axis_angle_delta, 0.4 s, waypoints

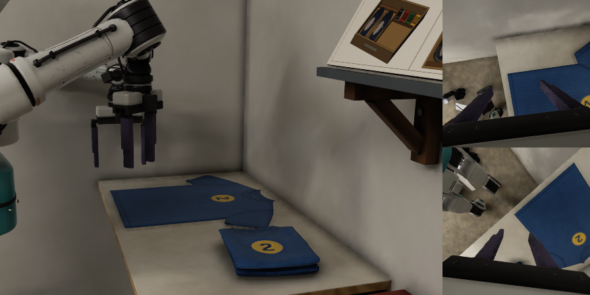R 444 60 179, 0 -1 -100, 88 47 0, 67. L 511 377 98, 0 0 -100, 98 -22 0, 128. Base. Camera -38 -1137 489, 50 84 -21, 86 -51 2

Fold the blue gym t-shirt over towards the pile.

right position: 0.1 1.7 -3.8; rotation: 0.02 0.01 -1.00 19.2; gripper: 5.5
left position: 0.0 0.0 0.0; rotation: 0.09 -0.28 0.96 0.1
base: 0.0 0.0 0.0
